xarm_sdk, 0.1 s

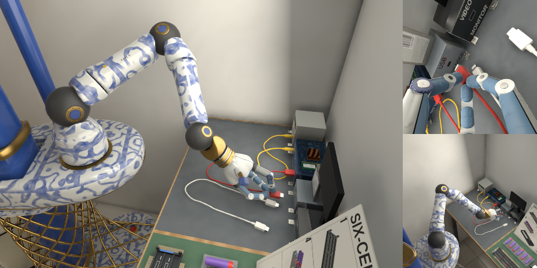R 592 -176 43, 71 -26 -66, -62 23 -75, 8, tips 0 -21 146, 7 -1 142, -7 -1 142. Base. Camera 392 -667 651, 4 79 -62, 100 -8 -4
arm.set_servo_cartesian([591.8, -176.2, 43.5, -131.1, 0.2, -110.3])
arm.set_gripper_position(47)
arm.move_thumb(0.0, -21.0, 146.5)
arm.move_index(7.3, -1.2, 142.2)
arm.move_middle(-7.4, -1.0, 142.3)
base.move(0.0, 0.0, 0.0)

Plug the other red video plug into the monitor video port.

arm.set_servo_cartesian([584.5, -218.2, 43.2, -131.1, 0.2, -109.3])
arm.set_gripper_position(33)
arm.move_thumb(0.0, -21.1, 146.5)
arm.move_index(-6.0, -2.6, 135.0)
arm.move_middle(4.9, -1.4, 136.0)
base.move(0.1, 0.0, 0.0)
